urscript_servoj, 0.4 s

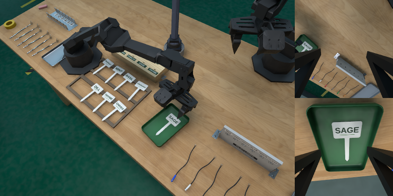R joints 63 55 34 -20 95 103, 374 4 69, 27 -22 -94, 65 76 1, 66. L joints 47 -4 81 2 102 48, 280 222 296, -2 -3 -100, -1 100 -3, 66. Camera 766 10 770, -53 -12 -84, -11 99 -8
servoj([1.1067, 0.9552, 0.5913, -0.3460, 1.6655, 1.7917]) # right
rq_move(0) # right
servoj([0.8245, -0.0757, 1.4175, 0.0343, 1.7876, 0.8384]) # left
rq_move(0) # left

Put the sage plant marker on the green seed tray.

servoj([1.1109, 0.8857, 0.5679, -0.3510, 1.7620, 1.7659]) # right
rq_move(2) # right
